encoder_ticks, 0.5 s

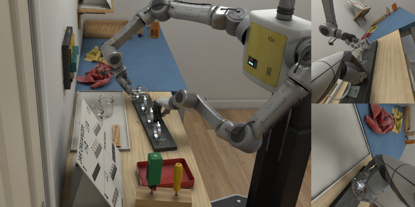R joints 72 71 -118 62 -69 75 -96, 480 -545 65, -43 47 -77, -21 -88 -42, 39, tips 12 12 134, 17 86 135, 7 48 67, -11 46 60. L joints 36 -1 -77 90 13 -46 27, 417 -306 33, 9 -25 -96, -31 91 -27, 0, tips 19 -55 131, 24 -62 136, 6 -48 132, -11 -55 131. Torso joints 817. Camera 1207 1177 968, -41 -79 -46, -90 43 6
2868,2852,702,2754,1265,2900,960,39,12,12,134,17,86,135,7,48,67,-11,46,60,2459,2038,1172,3073,2195,1524,2350,0,19,-55,131,24,-62,136,6,-48,132,-11,-55,131,817

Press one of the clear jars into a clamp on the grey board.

2870,2885,698,2820,1247,2887,988,24,16,44,128,19,57,128,7,48,67,-11,46,60,2458,2036,1170,3065,2196,1525,2349,0,21,-75,120,21,-42,128,6,-47,131,-11,-55,131,817
